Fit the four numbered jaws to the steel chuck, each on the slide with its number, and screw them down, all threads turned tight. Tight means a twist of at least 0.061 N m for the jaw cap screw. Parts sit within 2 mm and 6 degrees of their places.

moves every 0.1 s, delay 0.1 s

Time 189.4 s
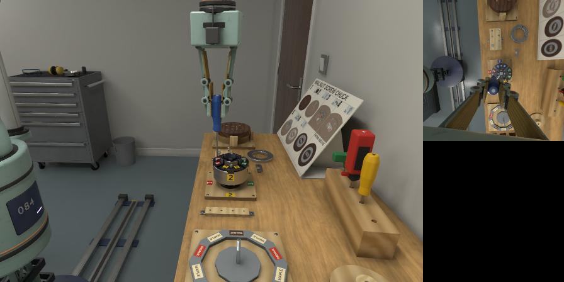C522 R503548428500600500599500485025e409393423

R500500500500460500500
R500500500500460500500
R500500500500460500500
R500500500500460500500
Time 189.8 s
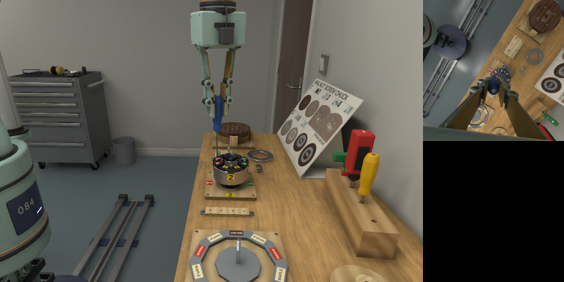C522 R503548428500600500586500552025e409393423

R500500500500459500500
R500502500500462500500
R500503500500477500500
R500504500
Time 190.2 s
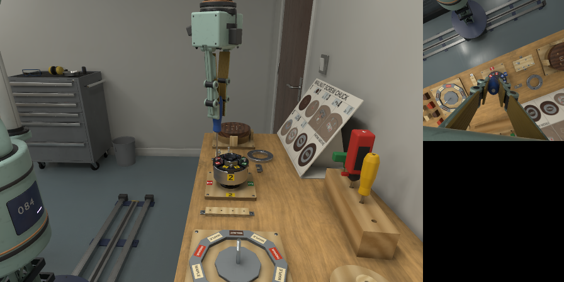C522 R503549428500600500551500586025e409393423

R500503500500499500500
hold
hold
R500501500500517499500
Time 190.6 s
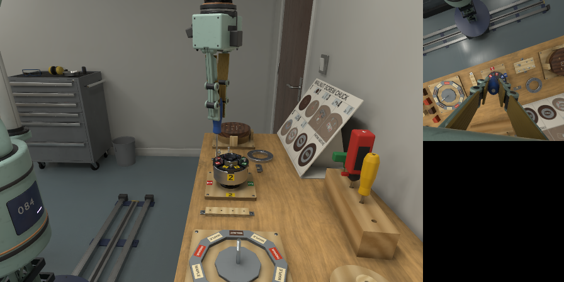C522 R503550428500600500549500587025e410393423

R500501500500534500500
R500501500500540500500
R500501500500541500500
R500501500500541500500
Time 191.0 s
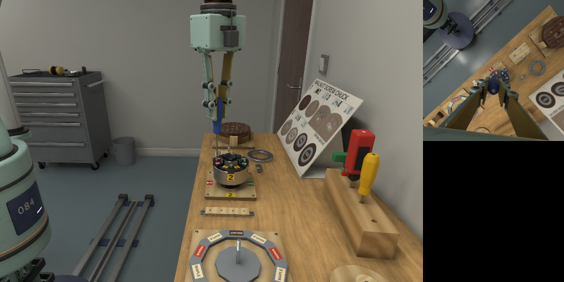C522 R503550428500600500588500548025e410393423

R500501500500540500500
R501501500500540500500
R500501500500541500500
R500501500500541500500
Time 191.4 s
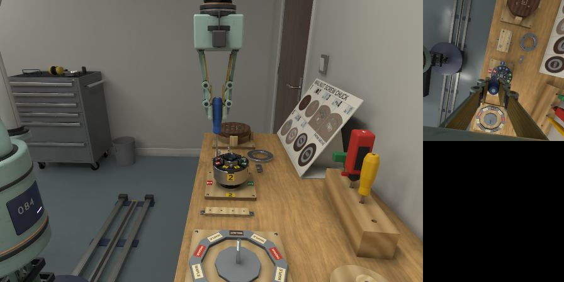C522 R503550428500600500600500496025e410393423

R500501500500540500500
R500501500500540499500
R501501500500541500500
R501501499500541500500
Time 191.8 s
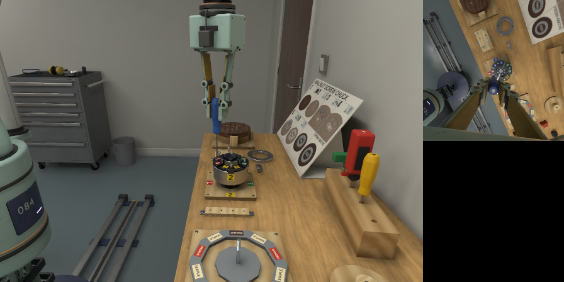C522 R503550428500600500579500439025e410393423

R500501499500540500500
R499501499500540499500
R500501500500540500500
R501501500500540500500
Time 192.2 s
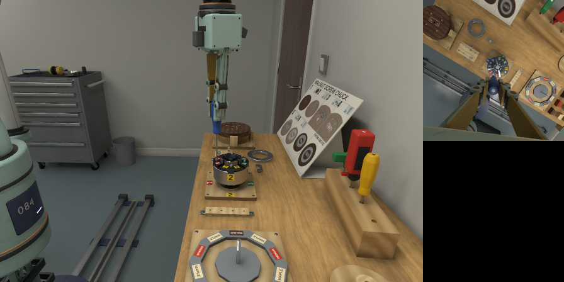C522 R503550428500600500522500402025e410393422

R501501500499541500500
R500501500500541500500
R500501500500540500500
R500501499500540500500
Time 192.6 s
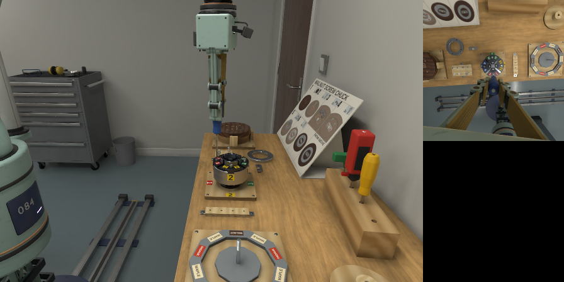C522 R503550428500600500468500405025e410393423

R500501500499540500500
R500501500499540500500
R500501500500541500500
R499501499500541499500
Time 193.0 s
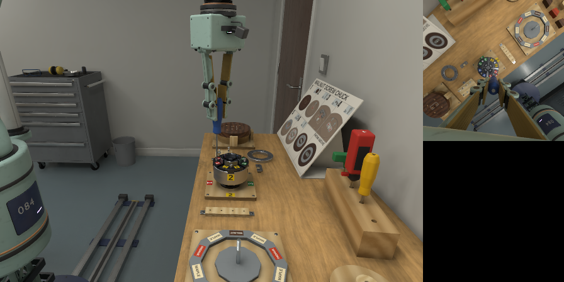C522 R503550428500600500419500441025e410393423

R500501500500540500500
R500501500499540500500
R500501500499540500500
R500501500500541500500
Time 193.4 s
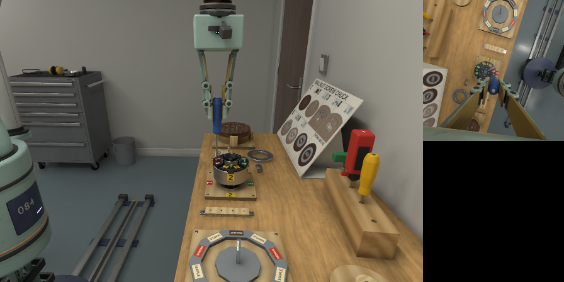C522 R503550428500600500400500506025e409393423

R500501500500541500500
R500501500500540500500
R500501500500540500500
R500501500500541500500
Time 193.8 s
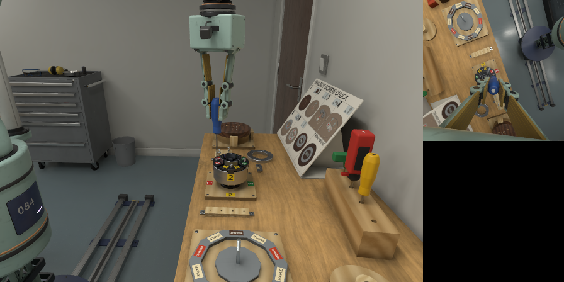C522 R503550428500600500418500557025e410393423

R501501500500540500500
R500501500500535500500
R500501500500528500500
R500501500500521500500
